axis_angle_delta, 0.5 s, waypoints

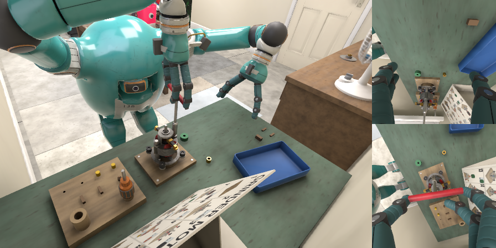R 467 -27 246, 3 1 -100, 98 -20 2, 74, tips 0 -50 145, 12 56 146, -12 26 145. L 470 225 131, 5 -42 -91, 99 11 1, 126, tips 0 75 145, 12 -74 147, -12 -74 147. Base. Camera 854 -263 526, -62 45 -65, 54 84 7

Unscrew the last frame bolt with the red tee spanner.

right position: 0.5 -0.2 -0.2; rotation: -0.01 -0.02 1.00 40.2; gripper: 6.0; thumb: 0.0 2.3 -0.2; index: 0.0 -3.3 -0.3; middle: 0.0 0.0 0.0
left position: 0.0 0.0 0.0; index: 0.0 0.0 0.0
base: 0.0 0.0 0.0
